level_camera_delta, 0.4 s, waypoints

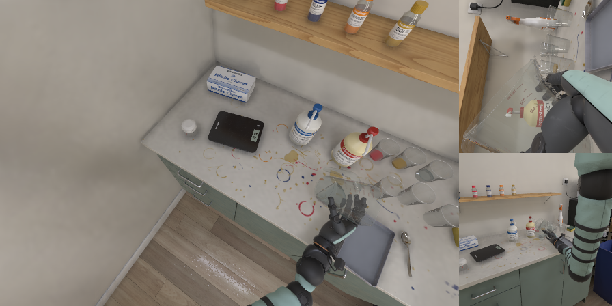R 357 587 134, 4 -44 90, 94 32 11, 96, tips 15 -10 123, 27 112 120, 5 109 125, -16 107 122, -40 101 104. Base. Camera 724, 0 89 45, 100 0 0

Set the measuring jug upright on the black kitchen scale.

R430500570474498484494t499527502i504492502m499481502r500488503l500500500 B500500500
